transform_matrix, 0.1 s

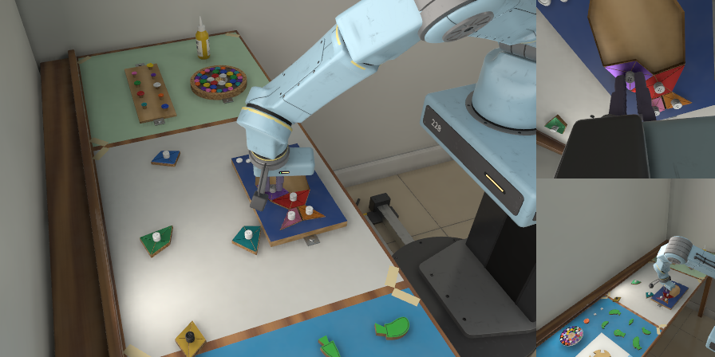R 538 -40 36, -8 -22 -97, -95 30 1, 12. Base. Camera 774 637 690, -24 -71 -67, -94 33 -1
matrix: -0.294 -0.953 -0.080 0.538 -0.926 0.304 -0.225 -0.040 0.238 0.008 -0.971 0.036; gripper: 0.012
base: 0.000 0.000 0.000

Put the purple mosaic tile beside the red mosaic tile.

gripper: 0.022
